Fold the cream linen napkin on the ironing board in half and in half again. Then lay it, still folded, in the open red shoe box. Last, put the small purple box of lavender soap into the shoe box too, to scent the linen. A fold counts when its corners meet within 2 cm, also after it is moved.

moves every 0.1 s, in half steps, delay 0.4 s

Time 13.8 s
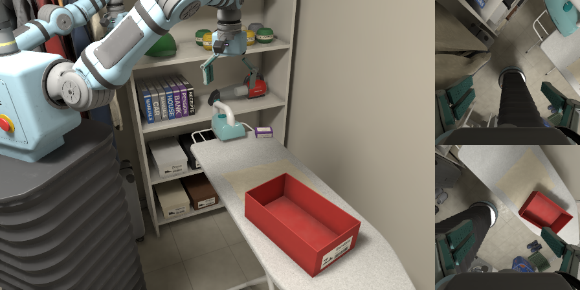C531 R507584473500600500592500460120e481517420 L407584569500600500592500460120e372545524

hold
R500500498
R508500489502502498500
R520502477502506498500
R534508463505512497500
R545516456507516493500
R549526455509518491500
R552536461511520492500
R550546477512524490500
R547552497514528490500
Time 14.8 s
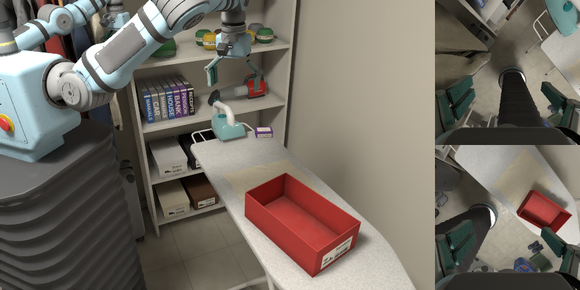C531 R511585469501600503590500456120e484522413 L407584569500600500592500460120e372545524

R539550520514528488500e525628506
R528544541516528488500e520622529
R518534555516526490500e513612548 L498500502
R511524564517526492500e509600562
R505512563515522492500e503576563 Le500502500
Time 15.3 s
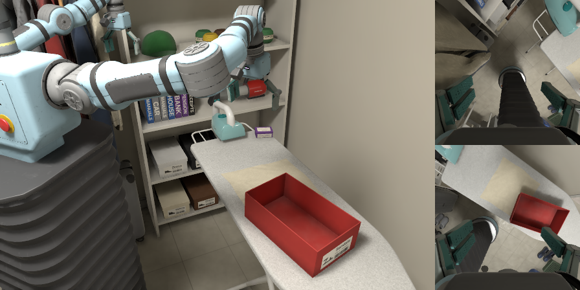C531 R525595461509598515579502439120e494552400 L407584569500600500592500460120e372545524

R498504554513518494500
R496500538511512496500
R497498522
hold
R500498500500500500500
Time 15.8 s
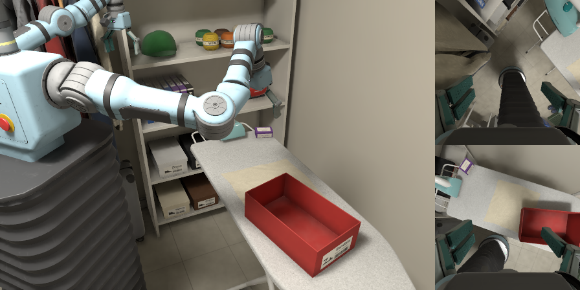C531 R530603475520594526563507423120e497579413 L407584569500600500592500460120e372545524

hold
R500500500
R500500500500500500475 L507500497497502495500
L523498483490506484500
R498500500500500500460 L539494471485510478500
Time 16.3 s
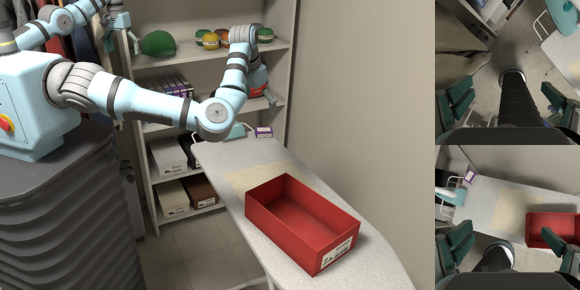C531 R529603480524593529559510420120e497584419 L407584569500600500592500460120e372545524

R498500500500500500460 L543490468484512473500
R500498500500500500463 L543486468482514471500
R500498500 L543484466480514471500
L535484471483510475500
L517490484492504487500
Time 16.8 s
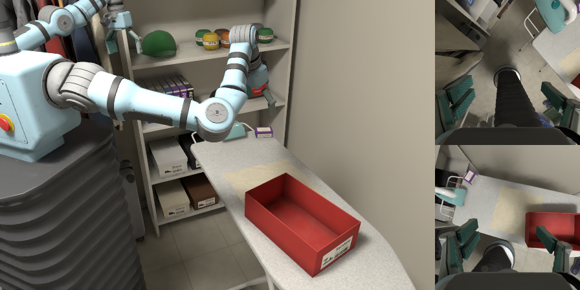C531 R529603480523593529559510420097e497584419 L411584566509599494590489457120e372546524

hold
L500500500498500498500
hold
hold
R500502500
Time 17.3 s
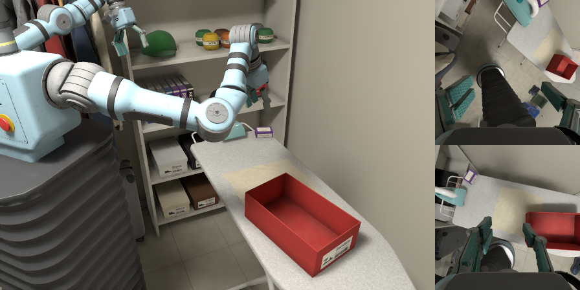C531 R529603480523593529559510420060e497584419 L421580558527594479581466452120e371545525

R500508500e500508498 L500506500e500506500
R498518500e500518498 L500518500e500518500
R498528498e500530498 L500530498e500532500
R500538500e500538498 L498540498e500544500
R500546500e501542494 L498548500e501560504
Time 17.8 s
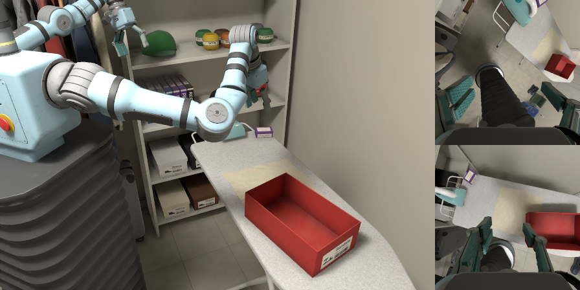C531 R529603480523593529559510420060e497584419 L421580558528594479580465452120e371546525

R500550500e499542492 L498550500e503568505
R500542500e501540496 L498542500e502552502
R498538500e500540498 L498540498e502546500
R498538500e500540500 L498538498e500542500
R498538500e500540500 L498538498e500536498
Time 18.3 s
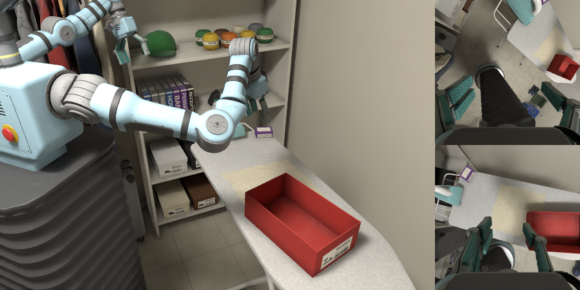C531 R529612480523593529559510420060e496592418 L421590558528594479580465452120e371556525

R500536500e500540502 L500536500e498528498
R500538500e500538500 L500538500e500540500
R500538500e500538498 L498538500e500546502
R500536500e500538498 L498538500e500536500
R498536500e500540500 L498536500e498530498
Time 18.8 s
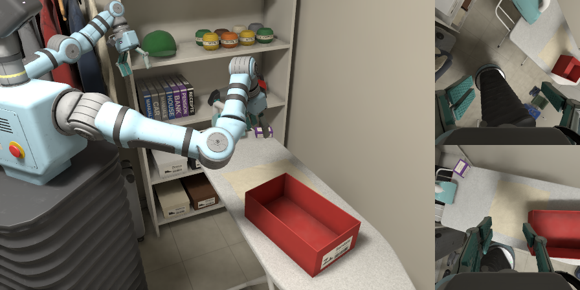C531 R529624480523593529559510420060e496603418 L421601558528594479580465452120e371569526

R498538500e500540500 L500538500e500534498
R500538500e500540498 L500540500e500542500
R500538500e500538498 L500540500e500542500
R500538500e500538498 L498538500e500540500
R500534500e500538500 L498534498e500530498
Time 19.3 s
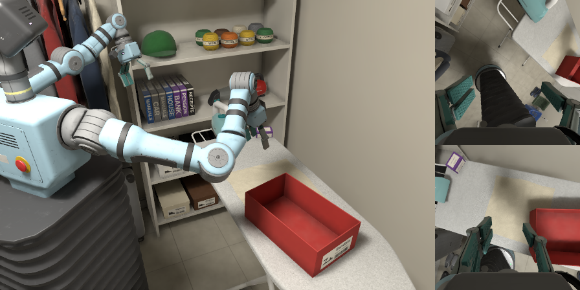C531 R529634480523593529559510420060e496614418 L421612558528594479580465452120e371579526

R500540500e500542500 L498540498e500538498
R498540500e500542500 L500540500e500540500
R498536500e500540500 L500536500e498528498
R500526500e501538506 L500526500e497510493
R500516500e501526506 L498516500e497504495
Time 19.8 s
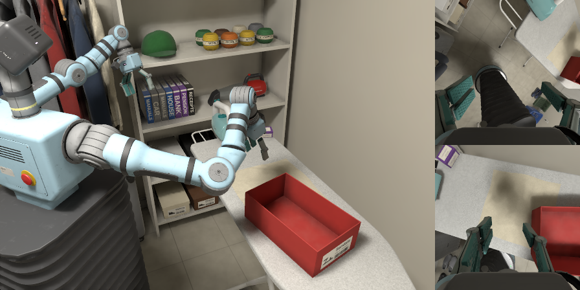C531 R529643480523593529559510420060e496624418 L421621558528594479580465452120e371590526

Re500512502 Le498502498
hold
hold
hold
hold
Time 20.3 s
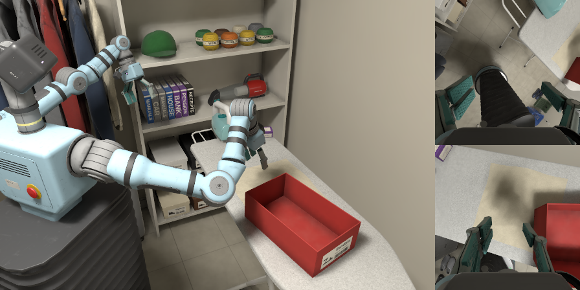C531 R529653480523593529559510420060e497634419 L421631558528594479580465452120e371596525

hold
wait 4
R501514494495502495489
R504528486489504492470
R507542479487504492500
R510554473483504491478
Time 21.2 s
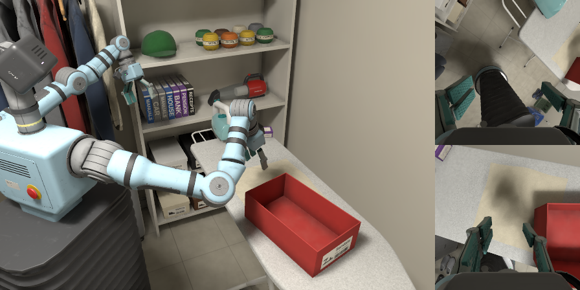C531 R529653480523593529559510420060e497634419 L421630558528594479580465452120e370596525

R512564473481504493500
R511568477480504497500
R508558485484504502500
R505544491486502502500
R503532494488502502500
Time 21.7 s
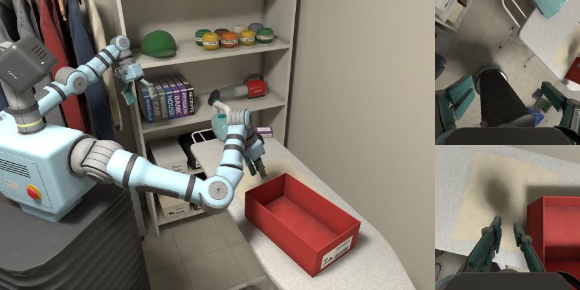C531 R531662476530594519557498418024e496637416 L421630558528593479580465452120e370595525

R503524496490502502500
R502520498491502503500
R500518500491502503500
hold
hold
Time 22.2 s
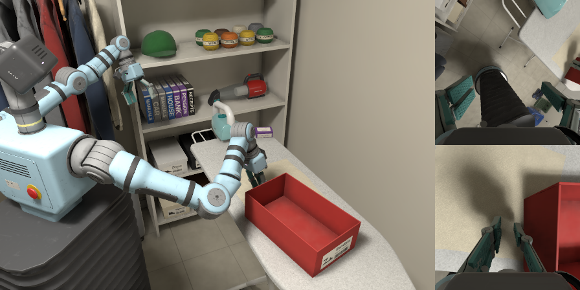C531 R533676472530595503555486417025e493645420 L421630558528594479580465452120e370595525

hold
hold
R500504500
R500508500
hold
hold
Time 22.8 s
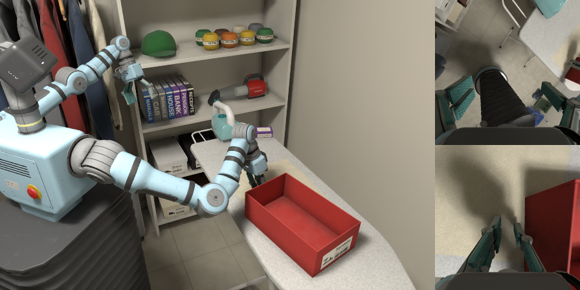C531 R534679472528596499554483418025e491649425 L421631558528594479580465452120e370595525

hold
R503504496498500500508
R505500493498500502520
R508500489
R508502489500500502520
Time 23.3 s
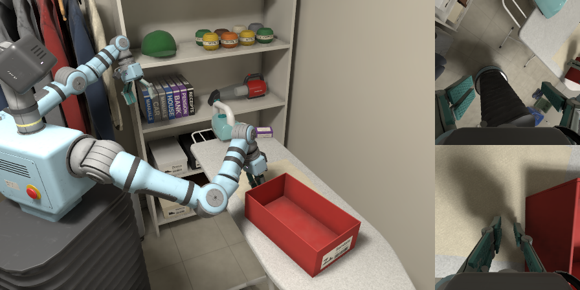C531 R533679472528596499554483418024e491649425 L421630558528593479580465452120e370595525

R508502489
R508502487498500500519
R510502485
R510504485498500502518
R510504487
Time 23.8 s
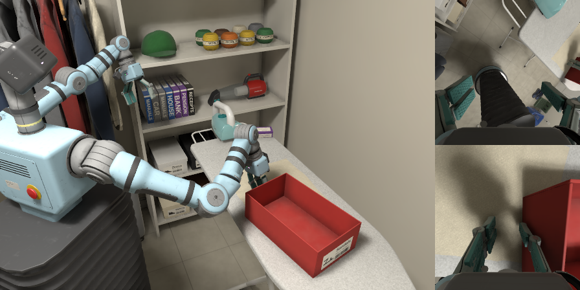C531 R535679471527596498554483418046e492648424 L421630558528594479580465452120e370595525

R512506488498500500517
R512506488498500500500
R510506487498500500515
R510506487
R510508487498500500512
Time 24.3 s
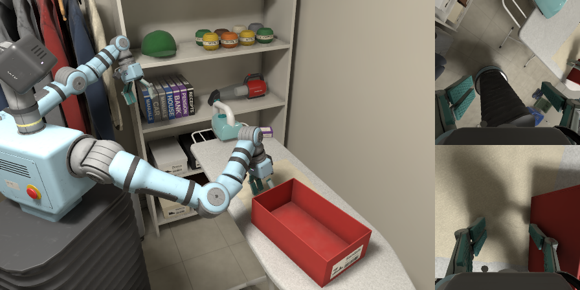C531 R537680467525597497555484418083e493646421 L421630558528593479580465452120e370595525

R510506489498500502500
R507504491500500502500
R505500491503500505500
R506494489507500507500
R509492483507500509500
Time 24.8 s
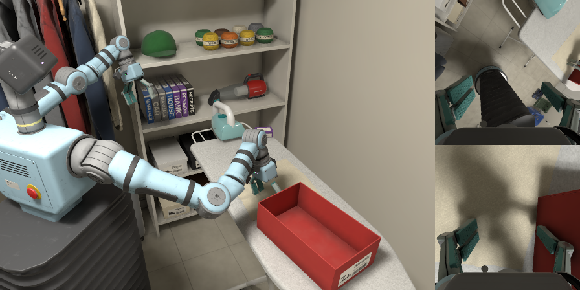C531 R540681464525597496555483418113e493644419 L421631558528593479580465452120e370595525

R514492476505500507500
R519496468501500506500
R522498463
R522498463497500504500
R521500467497500504500
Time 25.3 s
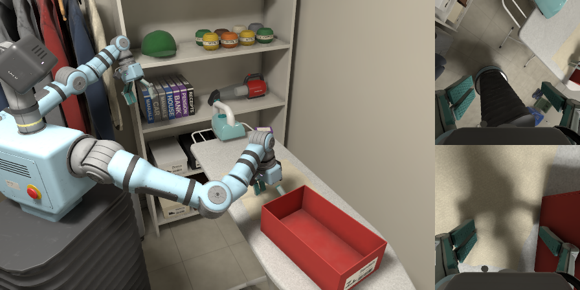C531 R542681461519598500556489418115e494641416 L421631558528593479580465452120e370595525

R516500474
R511500479498502502500
R505498491
R497496504500500500500
R489488517500500498500
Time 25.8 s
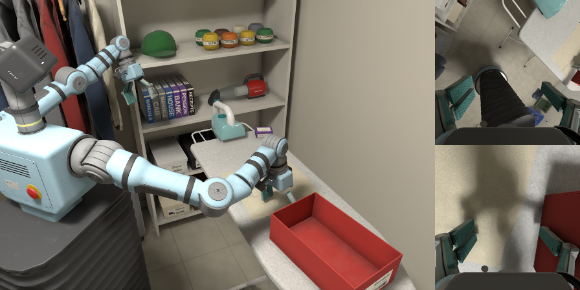C531 R547680452514599500556492418115e495636413 L421631558528593479580465452120e370595525

R484482524501500496500
R487488518
hold
R500500500502500500500
hold
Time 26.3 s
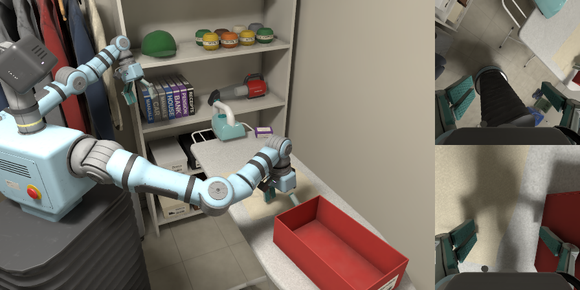C531 R548679451514599499556491418115e496636414 L421631558528594479580465452120e370595525

hold
R493496505502506500500
R488490514504516499497
R483486522504524499500
R478486525508530499496
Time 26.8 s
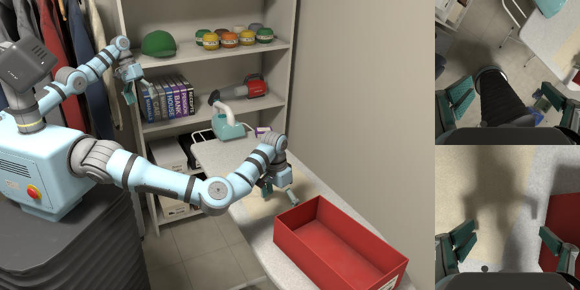C531 R546678454515599500556491418115e495636413 L421631558528594479580465452120e370595525

R478484527510532501500 L500500500
R476484527512534504500
R475482529514534504500
R476484527513534506496
R478484527513534508500
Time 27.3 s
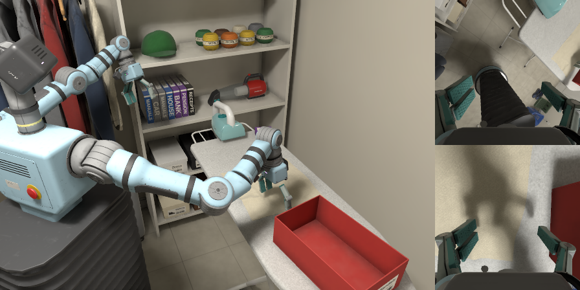C531 R543675458516599501541494409111e495636414 L421631558528594479580465452120e370595525

R478484527515532508500
R478484527515532508500
R476484525513532508497
R476484527515532508500
R478484527515532510500
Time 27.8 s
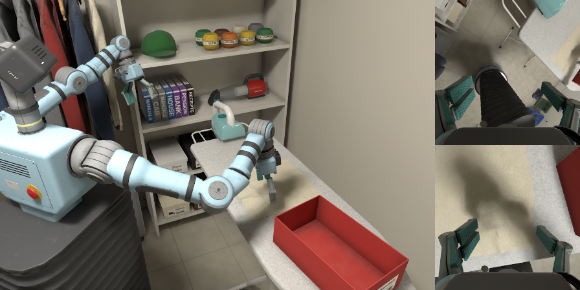C531 R537671465514599507510506401107e496637417 L421631558528594479580465452120e370595525

R478484527515532510500
R478484527515532508496
R476484525513532508500
R476484525515532510500
R478484527515530510500
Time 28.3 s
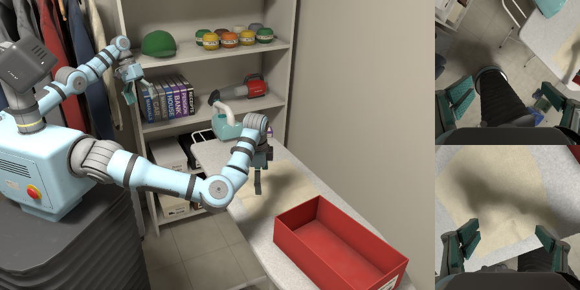C531 R531666472510598516478518404104e496637418 L421631558528594479580465452120e370595525

R478484527514532512497
R478484527514532512500
R478484527512530512500
R478484527512530514500
R478484527512530516497
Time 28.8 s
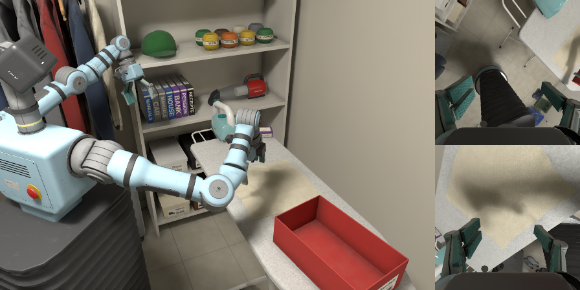C531 R525662479509596526449527418100e496637418 L421631558528594479580465452120e370595525

R476484527511530518500
R476484525511530518500
R478484527511530518500
R478484527511530518497
R480486523510526516500
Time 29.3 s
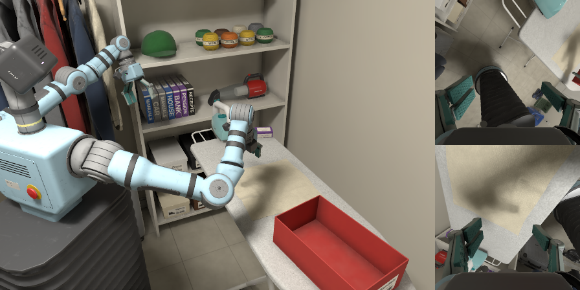C531 R519658486507594534426527438095e496638422 L421631558528594479580465452120e370595525

R483488522508522515500
R487490516506516511500
R492494511505510507500
R495496503
R498498500502502502500
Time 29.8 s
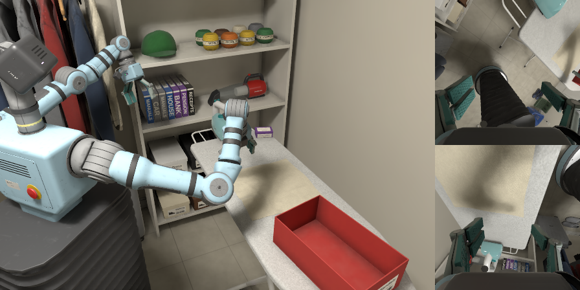C531 R513654494502591542407518467091e495640426 L421631558528594479580465452120e370595524

hold
hold
hold
hold
hold
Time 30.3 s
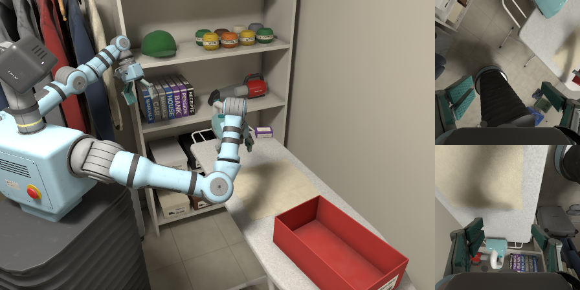C531 R511652496501589545404513476091e495640427 L421631558528594479580465452120e370595525

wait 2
R493512507500498500489
R485528516500498502470
R478542523498498502500
R474550528496496499464
R469558530493496495500
R470560528489498494481
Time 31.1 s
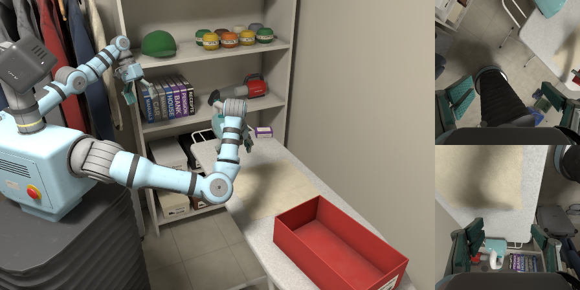C531 R510654497500589545404512475085e495641427 L421631558528594479580465452120e370595525

R474560522486498496500
R480556515484498500500
R487544506488498500500
R494532501
R498526500
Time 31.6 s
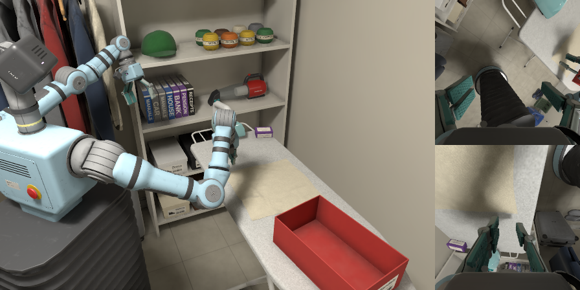C531 R503669504500592539405512472032e488652436 L421631558528594479580465452120e370595524

R500522498
R500512500
hold
hold
hold
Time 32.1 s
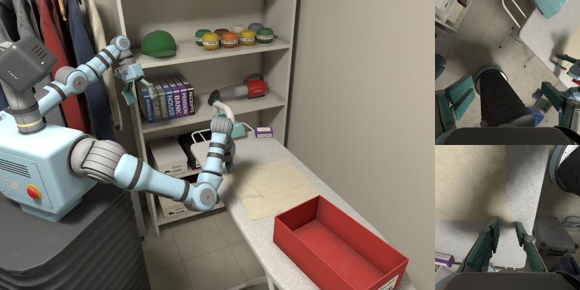C531 R500679506500595533405510470033e483659441 L421631558528594479580465452120e370595524

R504504501
R508504503500500498491
R510504503501500496500
R512504504501500494484
R510504503503500492500
R508502501503500490492
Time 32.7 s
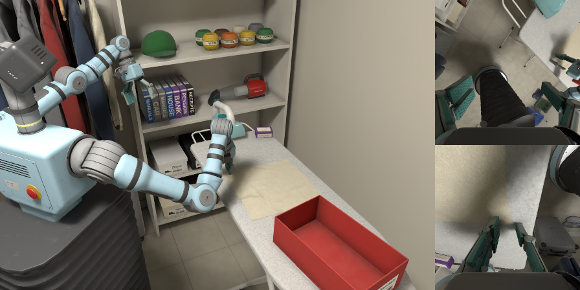C531 R501680506500594533405511470033e482660441 L421630558528594479580465452120e370595525

R508502501503500492492
R508504503
R506504503500500500495
hold
hold
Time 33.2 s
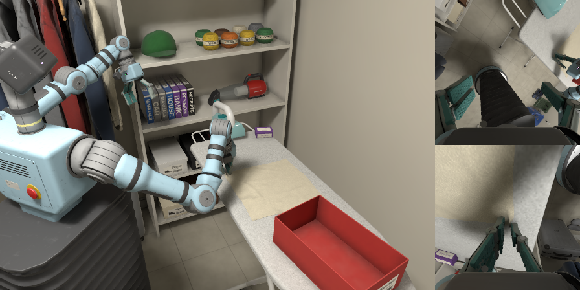C531 R503680507506594534406517470008e482660441 L421631558528593479580465452120e370595524

R502502500
hold
R504498501
R514488504502502500500
R527476510
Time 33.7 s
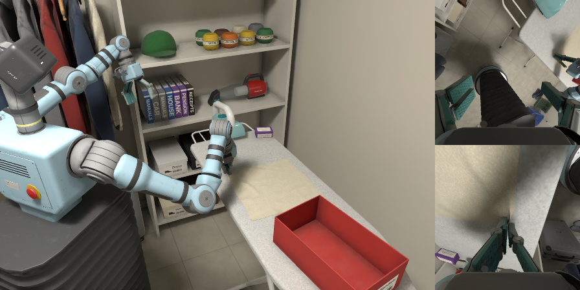C531 R504681507507594535406518470001e482660441 L421630558528593479580465452120e370595524

R538466514502502500500
R542462514502504500500
R538466514
R527476510
R514486504
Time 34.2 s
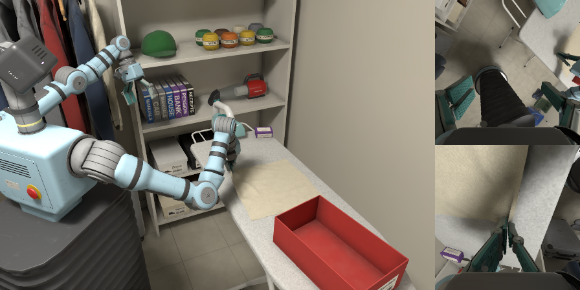C531 R508677508506593535406518470001e483658442 L421631558528594479580465452120e370595524

R504494501
hold
hold
R519482507503506494500
R540462514508510489500
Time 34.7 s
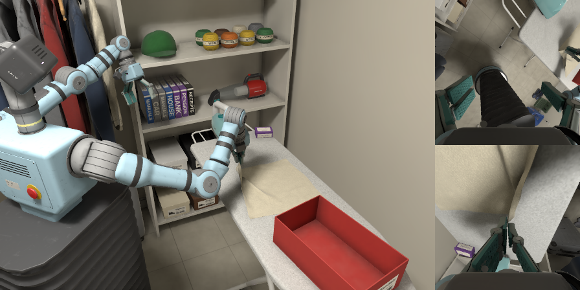C531 R515671511507593536406518472001e485652448 L421631558528594479580465452120e370595524

R562444521510512485500
R577440528515514484500
R588468531518518485500
R596502533523518483500
R593534530525516480500
R585552527528516478500
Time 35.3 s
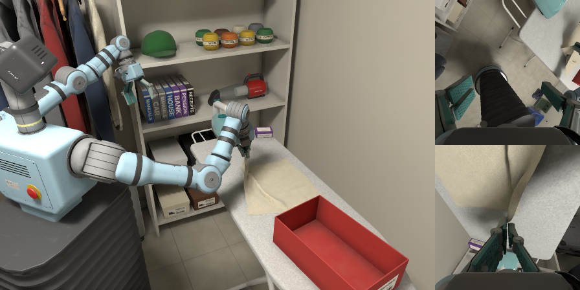C531 R523664513515591539405524478001e487647451 L421631558528594479580465452120e370595524

R572556521530514478500
R558548517531510480500
R545538511522506487500
R535532507511504492500
R529526508
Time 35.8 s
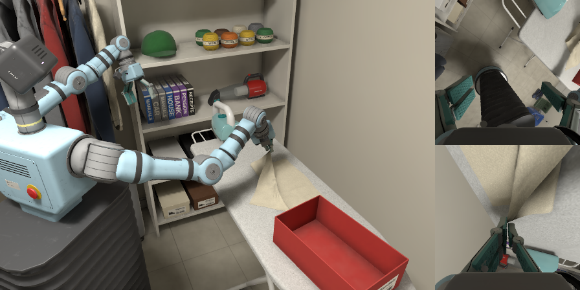C531 R544665521530581551407537495001e488644454 L421631558528594479580465452120e370595524

R525524510503502496500
R515514506
hold
hold
R498498500500500500500
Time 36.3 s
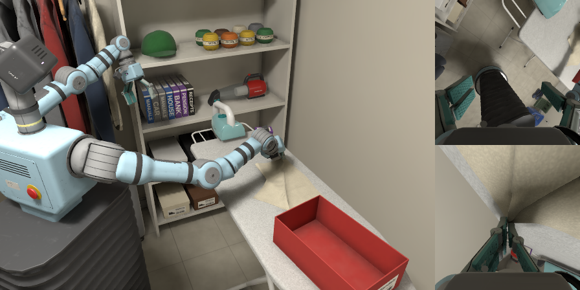C531 R559677525541567562412547508001e487645453 L421630558528594479580465452120e370595524

hold
hold
R500498500500500500511
R500496500500500500521
R500494500
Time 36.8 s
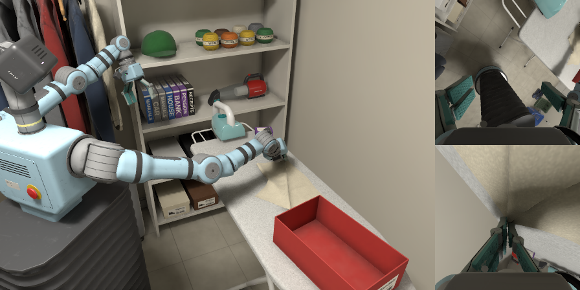C531 R561679526542566562412548509001e487643455 L421631558528594479580465452120e370595524

R500494500500500500518
R500494500
R502492500
R508476503494502501500
R510460501486504502504
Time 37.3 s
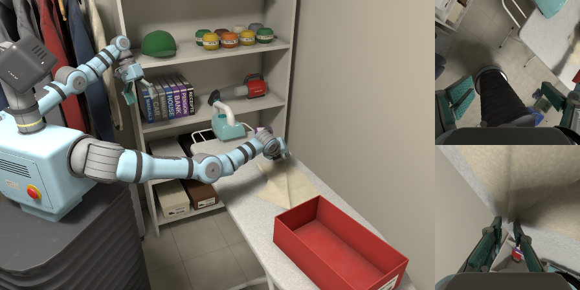C531 R561678526542566562412547509025e487643455 L421631558528594479580465452120e370595524

R499456480475502502500
R487462454469500502506
R477474434465498503500
R471486425465498507506
R464488416466496509500
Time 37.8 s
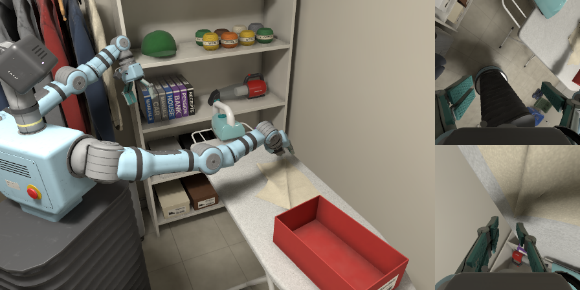C531 R562672526542570557412547507034e488636459 L421631558528594479580465452120e370595524

R461488407468492509507
R460488401474490512500
R460488401479488517507
R462488401483488520500
R460488399483488520506
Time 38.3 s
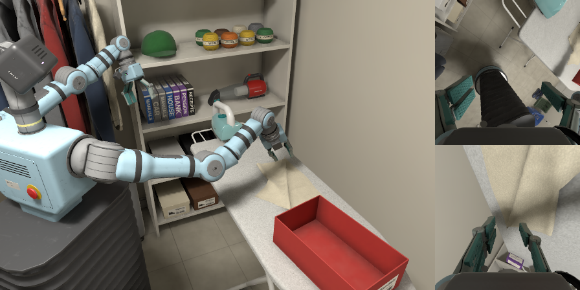C531 R556666510539584537411544493047e490639453 L421631558528594479580465452120e370595524

R462488403483488518500
R465488412485488518500
R470490429489490517503
R477494450492494513500
R488498474
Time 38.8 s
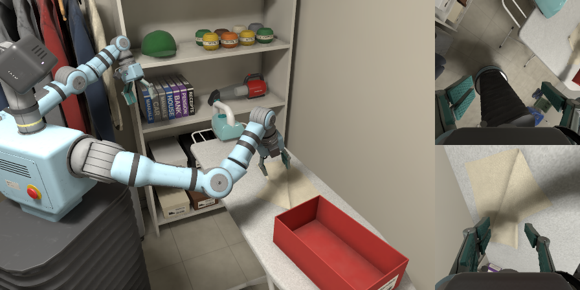C531 R545662481524594523408530476067e495640433 L421631558528593479580465452120e370595525

hold
hold
R498500500
hold
hold
